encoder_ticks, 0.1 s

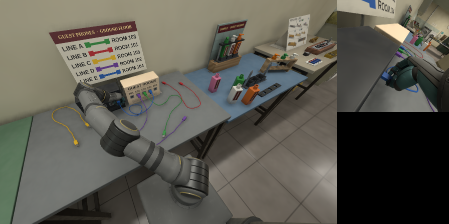R joints -47 55 -47 55 -4 78 114, 598 119 69, 29 -1 -96, -2 -100 0, 9, tips 11 29 104, 18 52 105, 3 49 105. Torso joints 450. Base. Camera 6 121 579, 57 -33 -75, -49 -87 0
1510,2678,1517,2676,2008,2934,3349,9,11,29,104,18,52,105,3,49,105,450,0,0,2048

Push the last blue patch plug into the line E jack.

1501,2670,1515,2694,2004,2918,3352,11,11,28,104,18,54,105,4,52,105,450,0,0,2048
